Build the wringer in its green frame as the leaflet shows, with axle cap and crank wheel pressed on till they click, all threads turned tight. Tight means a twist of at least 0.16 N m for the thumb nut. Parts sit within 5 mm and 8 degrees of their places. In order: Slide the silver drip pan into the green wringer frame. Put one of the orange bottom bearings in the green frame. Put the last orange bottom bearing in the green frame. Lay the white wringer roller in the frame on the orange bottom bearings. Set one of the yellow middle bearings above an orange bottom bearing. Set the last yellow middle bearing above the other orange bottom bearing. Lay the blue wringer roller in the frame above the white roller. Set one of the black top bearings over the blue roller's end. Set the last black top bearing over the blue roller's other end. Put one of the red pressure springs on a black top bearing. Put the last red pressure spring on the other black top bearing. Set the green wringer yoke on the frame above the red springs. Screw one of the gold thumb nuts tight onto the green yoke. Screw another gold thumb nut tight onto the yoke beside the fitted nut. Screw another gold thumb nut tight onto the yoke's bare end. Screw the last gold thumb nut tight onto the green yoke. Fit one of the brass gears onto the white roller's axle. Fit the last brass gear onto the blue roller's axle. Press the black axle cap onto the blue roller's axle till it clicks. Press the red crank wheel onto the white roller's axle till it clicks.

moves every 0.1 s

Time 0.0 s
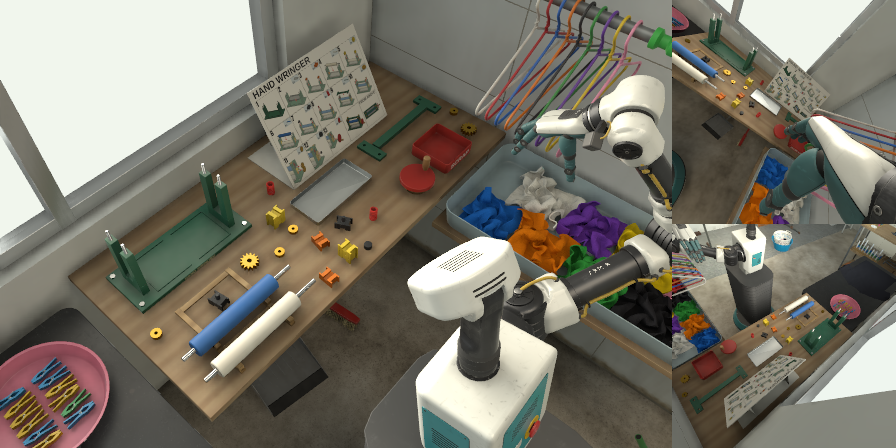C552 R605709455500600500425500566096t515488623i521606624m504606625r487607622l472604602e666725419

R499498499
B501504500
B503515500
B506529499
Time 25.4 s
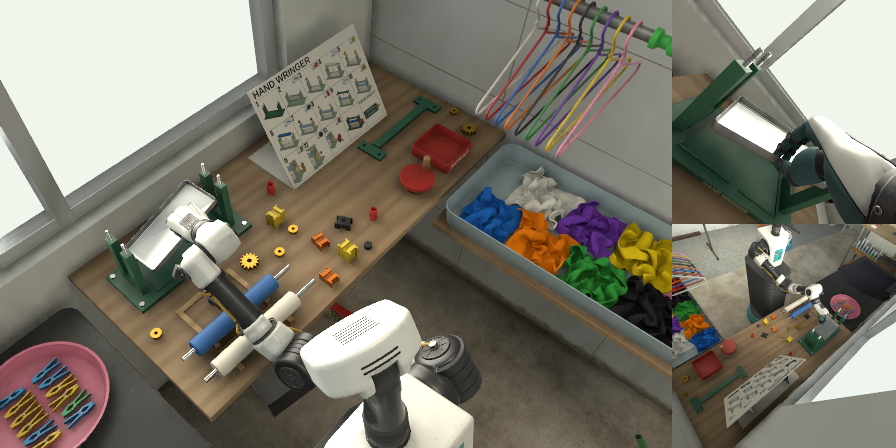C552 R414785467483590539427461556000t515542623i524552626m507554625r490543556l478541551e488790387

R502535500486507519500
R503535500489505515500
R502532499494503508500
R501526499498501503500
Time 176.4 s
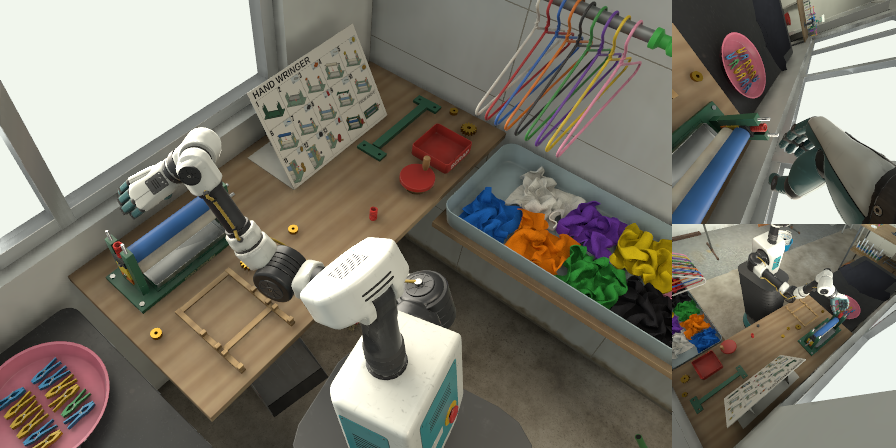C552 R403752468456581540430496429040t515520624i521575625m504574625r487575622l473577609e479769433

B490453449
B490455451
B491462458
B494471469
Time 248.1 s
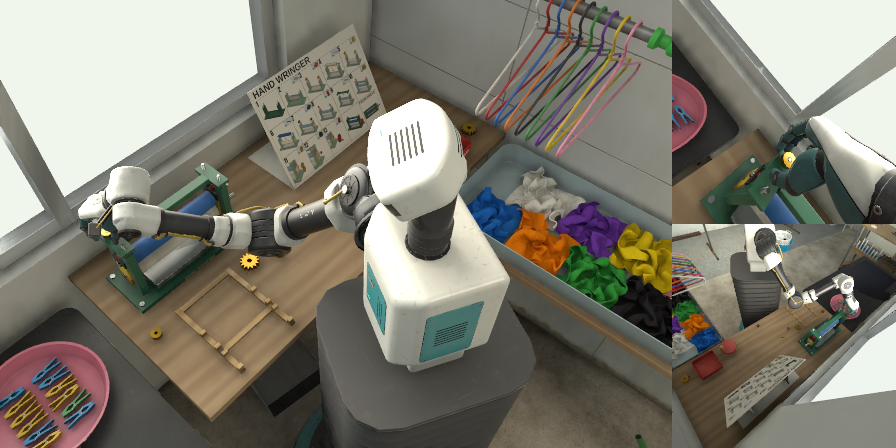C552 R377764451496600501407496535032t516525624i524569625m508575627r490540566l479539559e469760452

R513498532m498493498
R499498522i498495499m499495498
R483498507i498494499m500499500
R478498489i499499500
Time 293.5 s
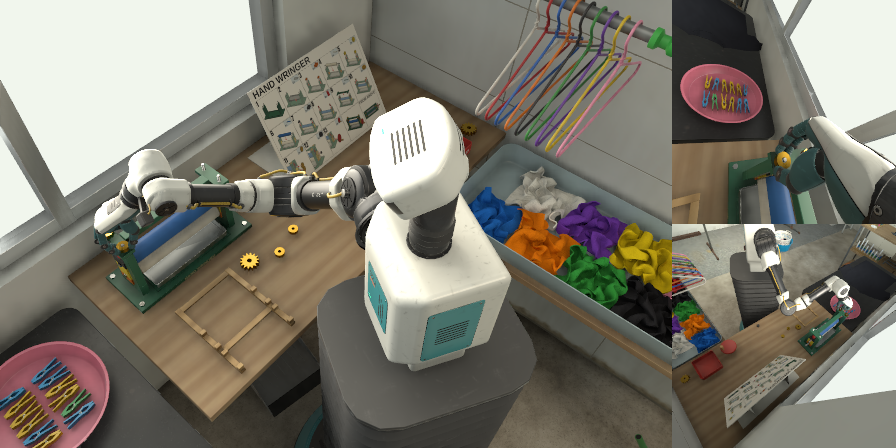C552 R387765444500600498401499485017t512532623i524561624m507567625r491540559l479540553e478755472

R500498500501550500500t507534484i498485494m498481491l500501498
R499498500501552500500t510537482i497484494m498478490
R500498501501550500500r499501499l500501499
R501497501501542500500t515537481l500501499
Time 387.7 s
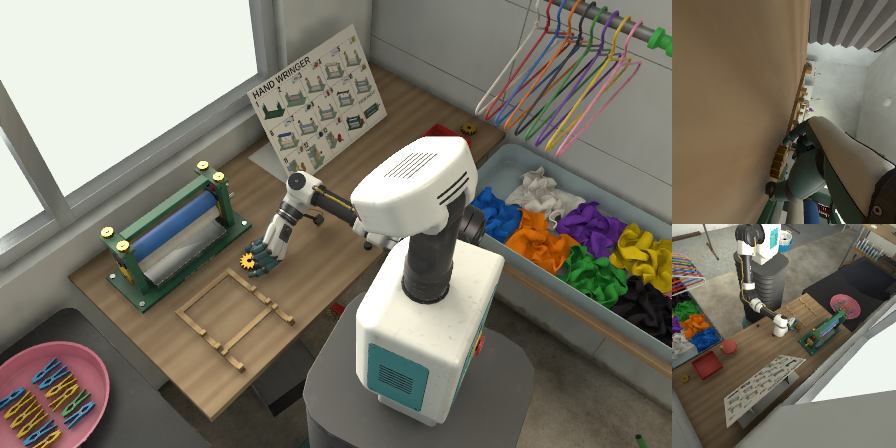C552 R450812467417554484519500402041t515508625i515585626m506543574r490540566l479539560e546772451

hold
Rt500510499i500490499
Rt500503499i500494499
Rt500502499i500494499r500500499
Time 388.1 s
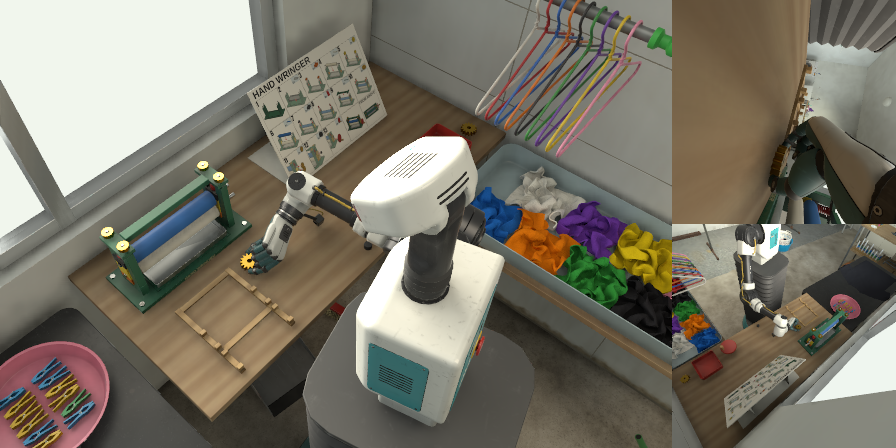C552 R450812467417554484519500402027t515517624i515575625m506543574r490540566l479539560e546772451

Rt501513498i501484497m500500497r500500497l500500498
Rt502525494i503475493l501500497
Rt502528493i503474492m500500497r500500497
R500494499t502530492i504473491m500500497r500500497l501501497
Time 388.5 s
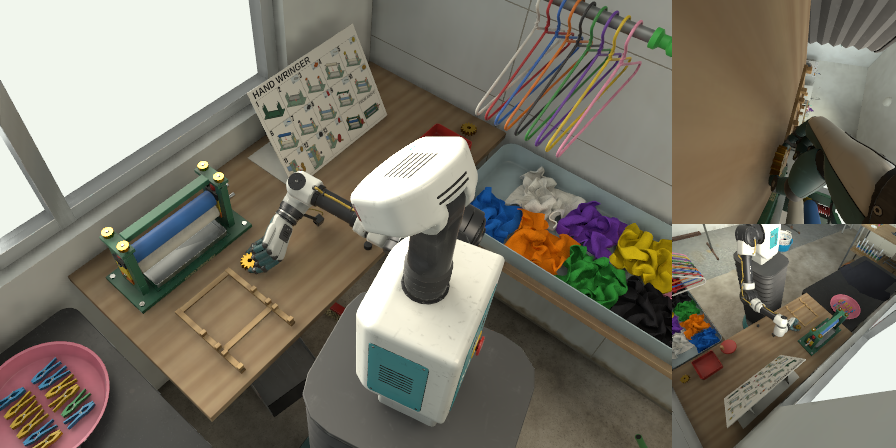C552 R450812467417554484519500402024t515518624i515572625m506543571r490540563l479539557e545772451

R500485499t502529493m500500497r500500497
R500477499m500500497r500500497l500500498
R501472499t502528493i502473492m500500497r500500497l500500498
R501476499
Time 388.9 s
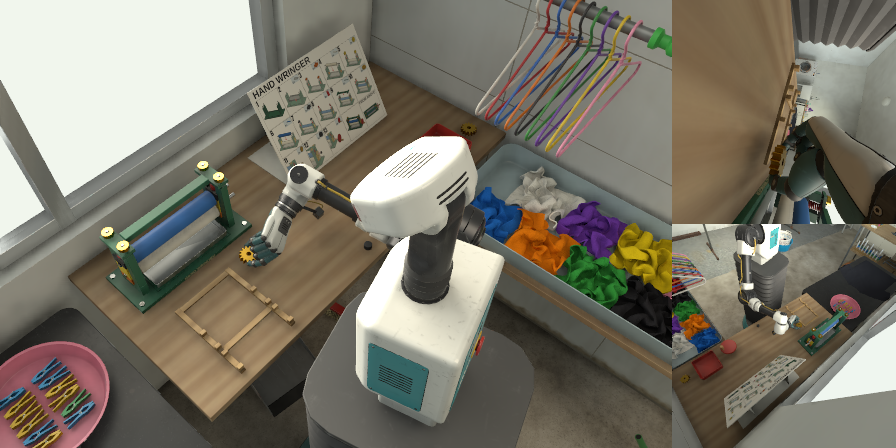C552 R450803467417554485519500402024t515519624i515571625m506544567r490540559l479540554e548771453

R500486499t502527493i502474492m500500497r500501497l500501498
R500495499t502525494i504476493m500500497l500501498
Rt501522495i504478494
Rt501520496i504480495m500501498r500501499l500501499
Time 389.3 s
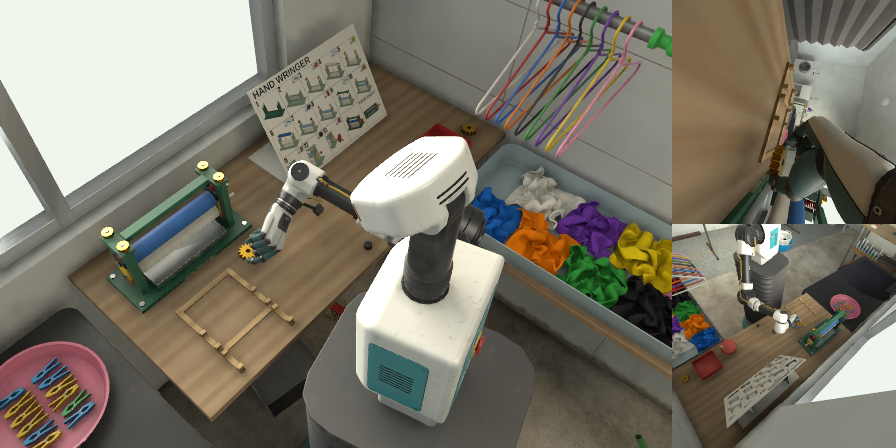C552 R450802467417554484519500402024t515519624i516572625m506544564r490541557l478541552e548770454

Rt501519496l500501499
Ri502480495m500501499r500502499
Rt501522495i501479494
Rt501525494i502476493
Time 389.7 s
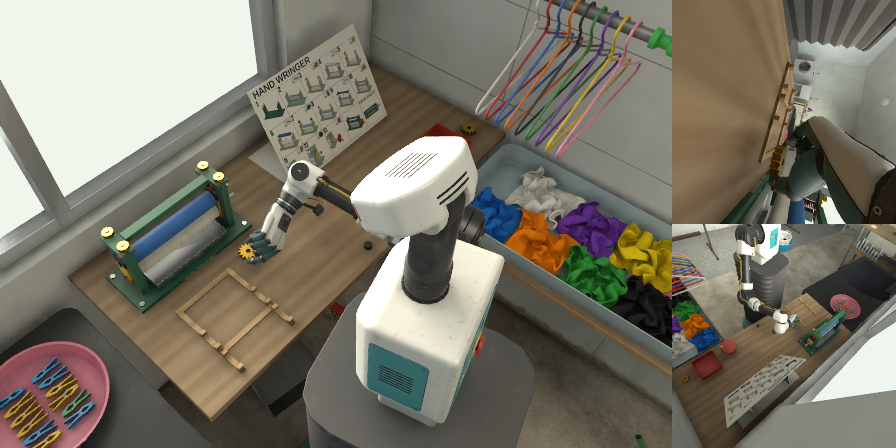C552 R450802468417554484519500402025t515519624i515572625m506545563r490543556l478542551e548770454

hold
Rt501524494r499501500
hold
hold
R500496506494505498500t502523495i503477494
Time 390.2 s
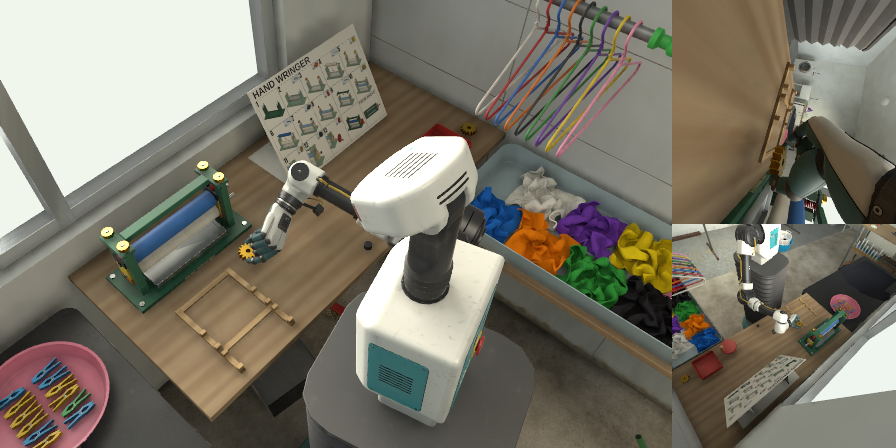C552 R450802468417554484519500402025t515519624i515572625m506545563r490543556l478542551e548770454

R500494514487510497500
R501493521482514496500
R502493524479516496500
R501492525477517496500t501522495i502479494
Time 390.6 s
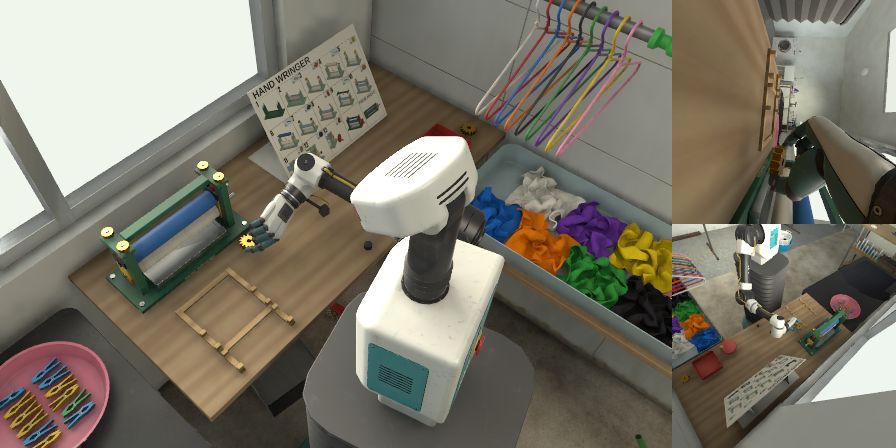C552 R450800476418555486500477403025t515518624i516571625m506545563r490543556l478542551e550766459

R501492525477518497500
R501492525477518497500
R501493525477517497500
R501493525477517497500t501521496i503480495
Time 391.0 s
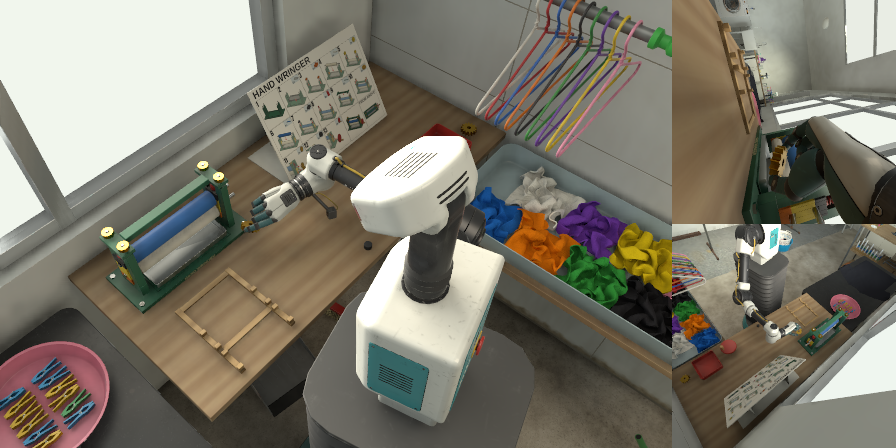C552 R450797487418555488476447419025t515518624i515571625m506545563r490543556l478542551e552763463

R501494526477517498500
R501494526477517498500
R500494525477517498500
R500495525477517499500
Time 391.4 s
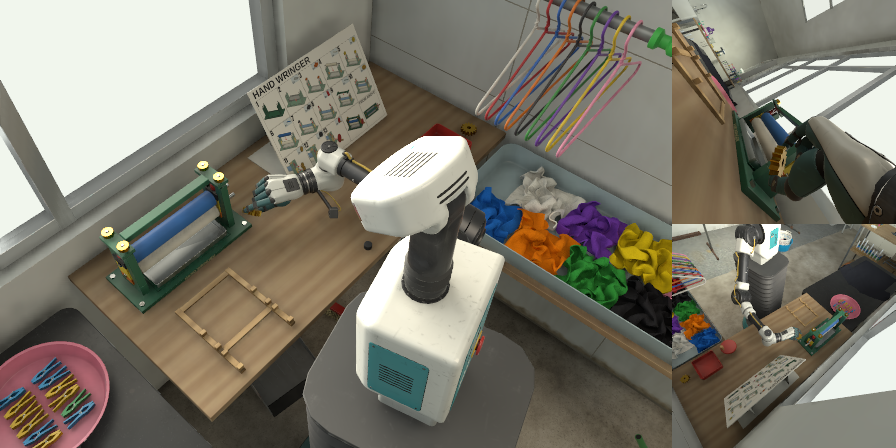C552 R450796498417555490457425449025t515518624i516571625m506545563r490543556l478542551e553761465

R499496526477517499500
R498497526476516500500
R497497526476516500500
R495499524476515500500
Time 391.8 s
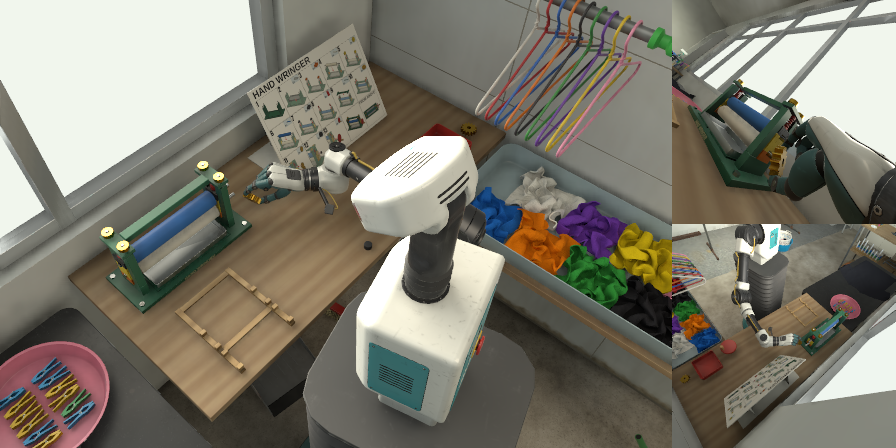C552 R449795509415552490449415488025t515518624i516571625m506545563r490543556l478542551e552760466

R493501522476515500500
R492502519477513501500
R491502515480511501500
R491502510483509501500
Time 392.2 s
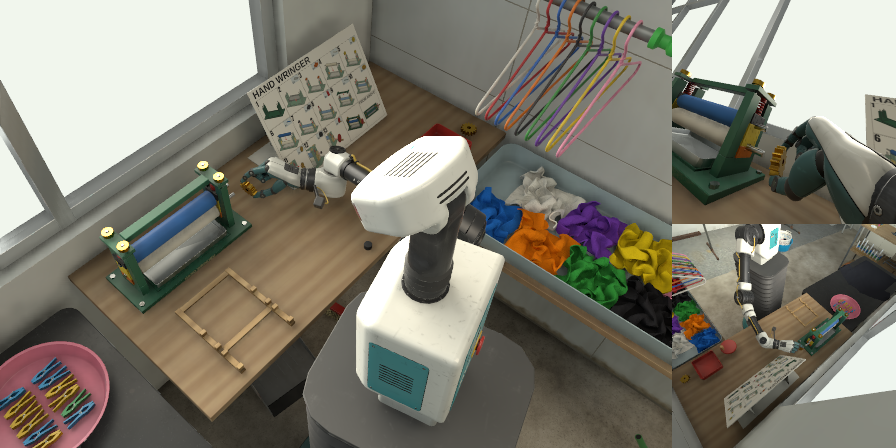C552 R446797518413548489450417526025t514518624i516571625m506545563r490543556l478542551e547760466

R491502505486508501500
R488501494491505501500
R485498485
R489497486
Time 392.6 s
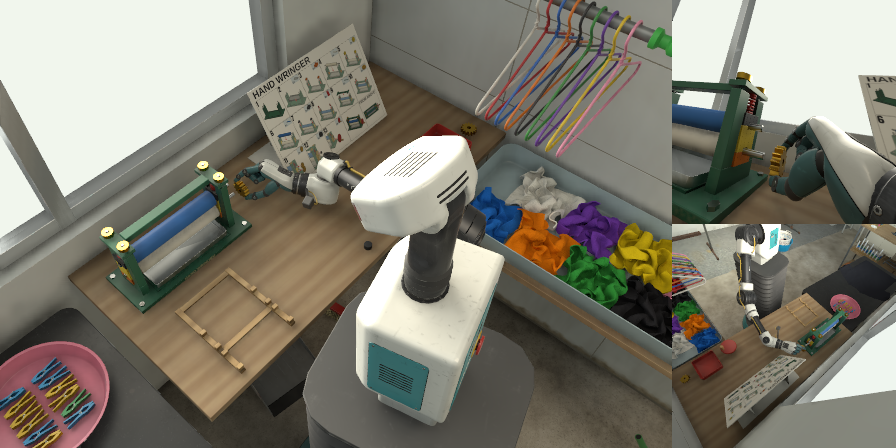C552 R441798517412546489454421541025t514518624i516571625m506545563r490543556l478542551e545762464

R496497492500501500500
R500497498
R501497499500500500500
hold
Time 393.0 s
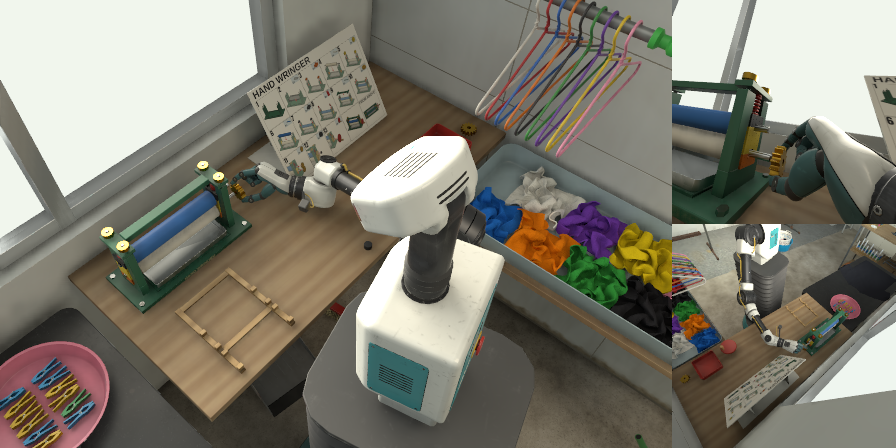C552 R439798516412546489454421541025t514518624i516571625m506545563r490543556l478542551e545763463

hold
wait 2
Rt503521495i502481495
hold
hold
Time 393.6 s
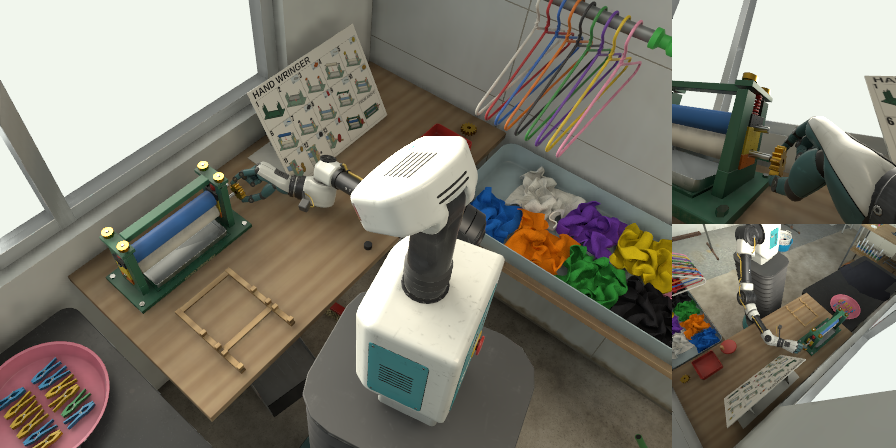C552 R439798516412546489454421541025t515518624i515571625m506545563r490543556l478542551e545763463

R500497499499500501500t503523495i502479494
R500497498497501501500
R498497496i503479494
R496497493
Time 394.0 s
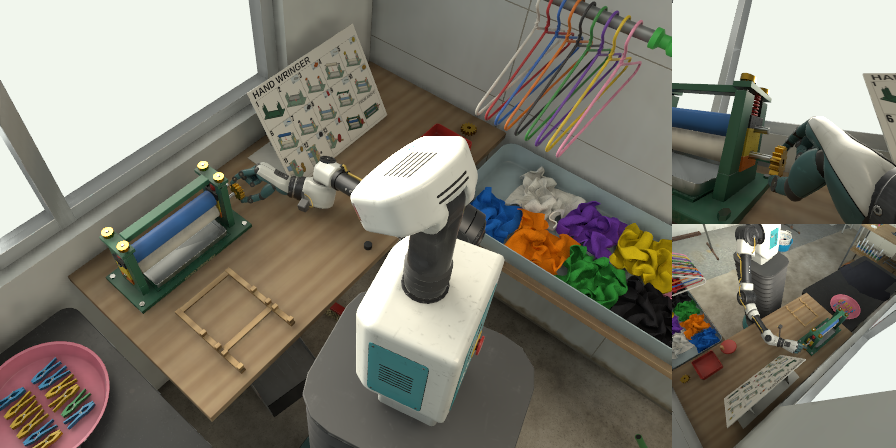C552 R439797515411545489455422544025t515518624i514571625m506545563r490543556l478542551e545763462

R494497491i504480495
R493498489
R489498486
R487497483t502524495i502478494
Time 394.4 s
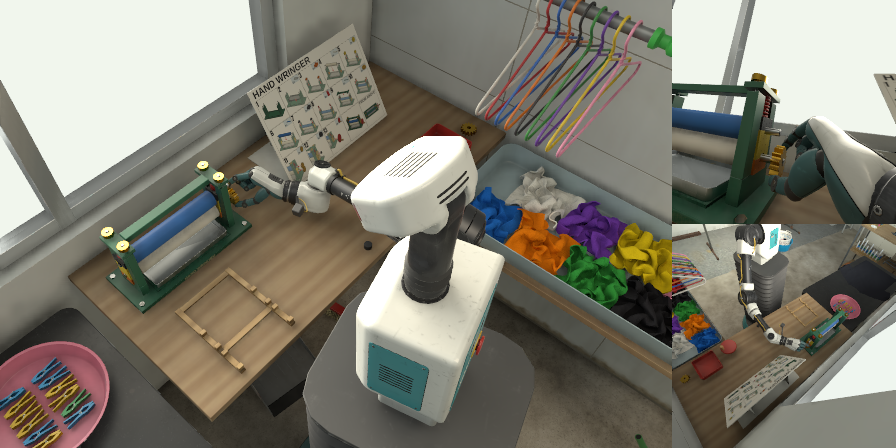C552 R435797511411545489455422544025t515518624i516571625m506545563r490543556l478542551e545765460

R489497485
R493498489
R497498494
hold
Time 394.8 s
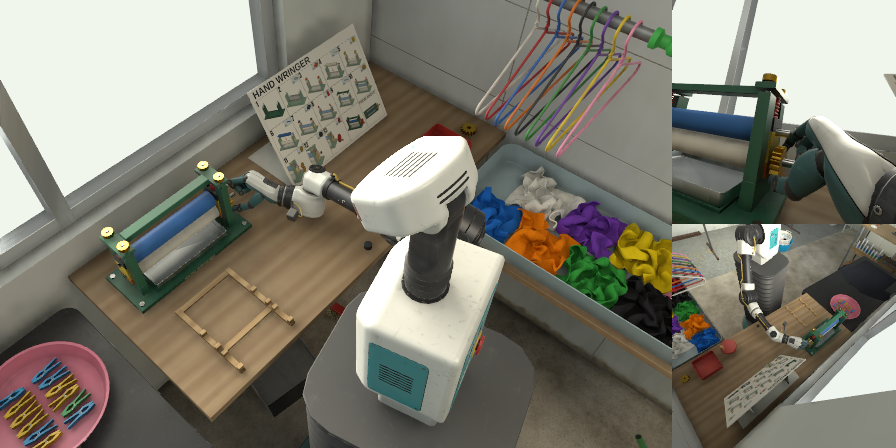C552 R433797508411545489455422544025t515518624i515571625m506545563r490543556l478542551e544767458

R499497497t501522495i503479494
hold
Rt501521496i503480495
Ri503481495
hold
Rt501520496
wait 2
Rt501510498i502491498
Rt501500500i500499500
Rt500498500i500502500
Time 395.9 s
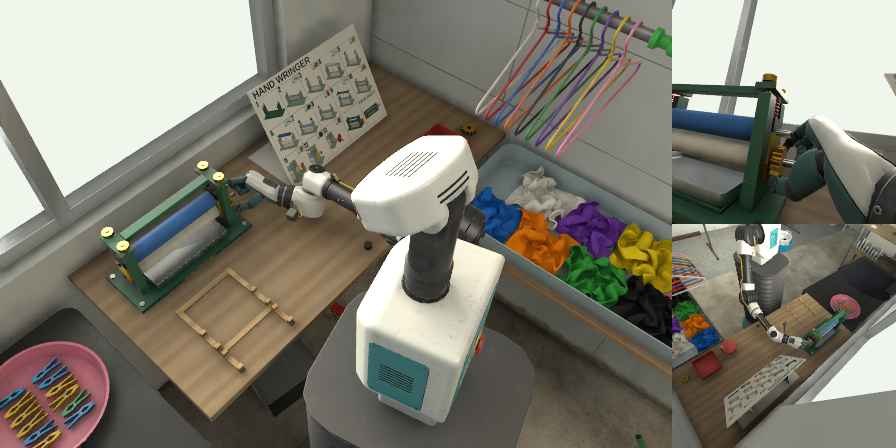C552 R432797508411545489455422544026t515517624i514572625m506545563r490543556l478542551e544767458

Rt500496500i500504500
Rt500491500i500511500m500499503r500499502l500499501
Ri501512500m500499507r500498506l501497503
R500498498t500497500i502510500m500498507r500499504l500499504
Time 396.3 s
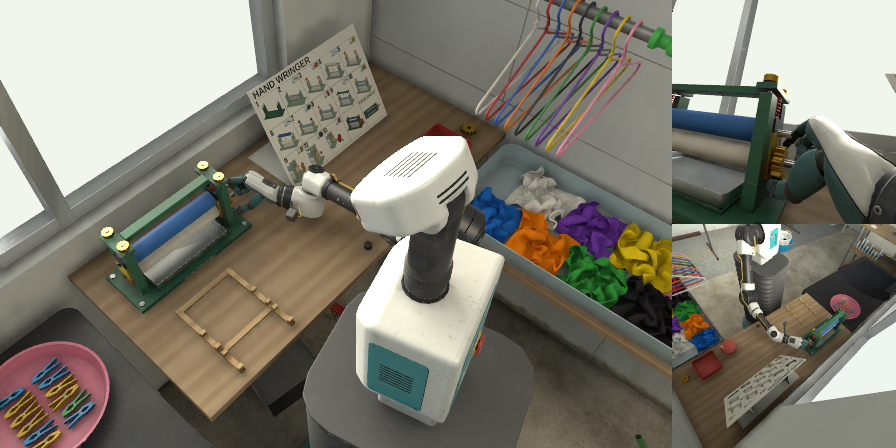C552 R432797507411545489455422544039t515509624i514582625m506544566r490542559l478540552e544767458

Rt500501500i502506500m500500506r501497504l501499503
R505495504i501500500m500500505r500498504l500501504
R512489512i500497500r500499505
R521483517501499497500l500500503
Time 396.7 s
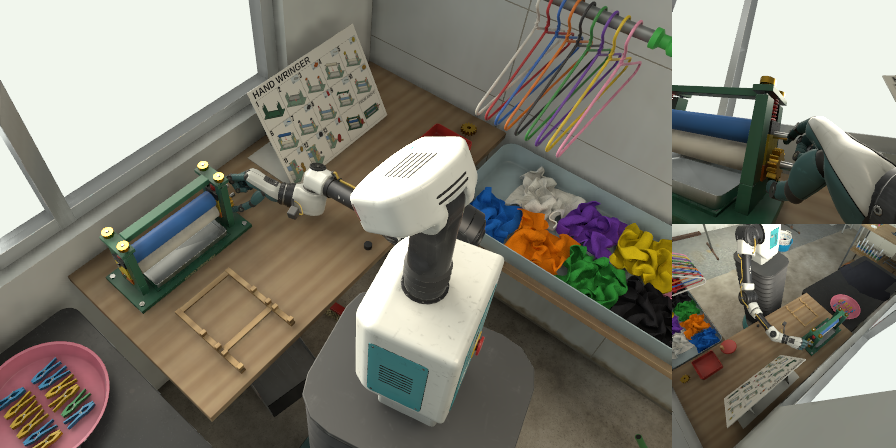C552 R434796509411545489455422544040t515510624i516586625m506543573r490540564l478540557e545766459

R528478517503498492500
R529480508505497488500
R525486494507496485500m500500501
R519492483507495484500l501499501
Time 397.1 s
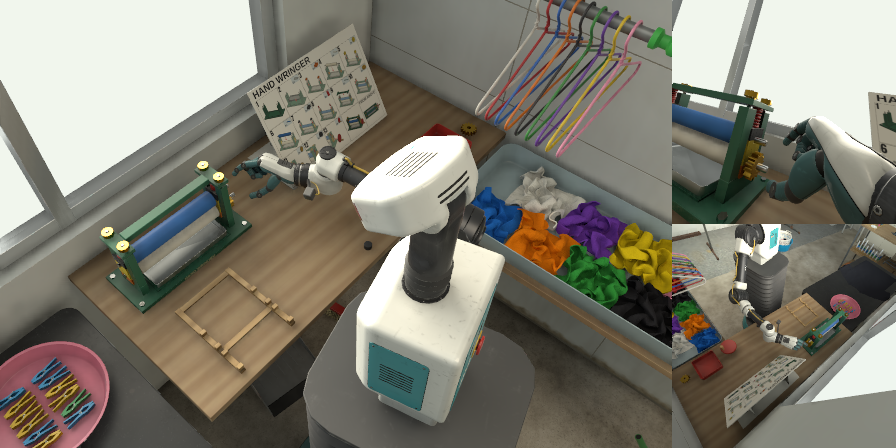C552 R445790513420559488442428537039t515510624i515584625m506543574r490540566l478540559e559763463

R515493479507496485500
R511495478507498486500
R508497477506499487500
R507498476506499487500
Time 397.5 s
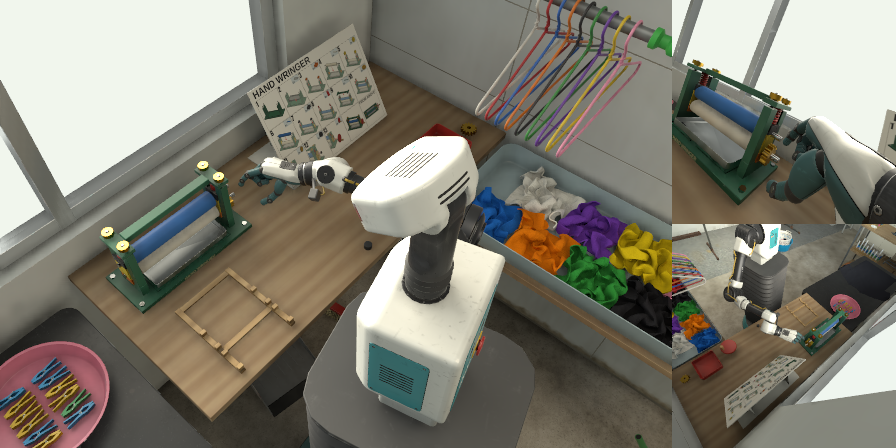C552 R451789505434575492427438527039t515510624i515584625m506543574r490540566l479539560e568765459

R505498474506499487500
R502498472507501485500
R499498470507503484500
R497498469507505484500
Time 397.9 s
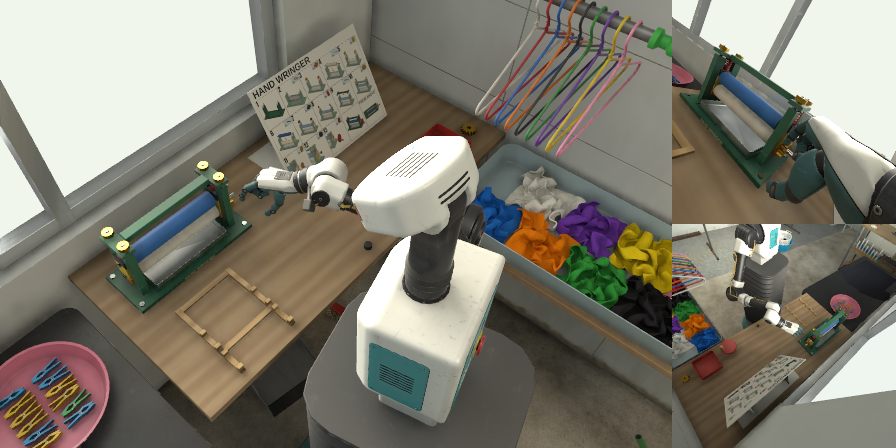C552 R453789494451587500415452523039t515510624i515584625m506543574r490540566l479539560e566771451

R494498470507507484500
R494497474506507486500
R496497485
hold
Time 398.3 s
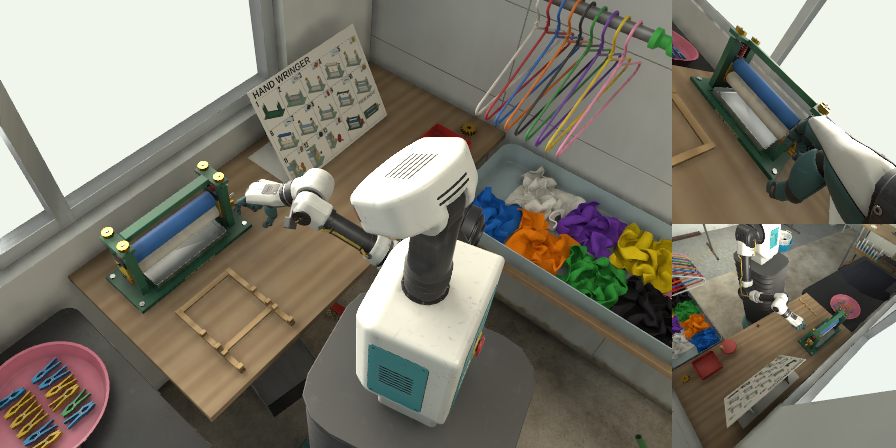C552 R452789484467594510410465527039t515510624i515584625m506543575r490540566l479539560e554779436

hold
hold
hold
hold
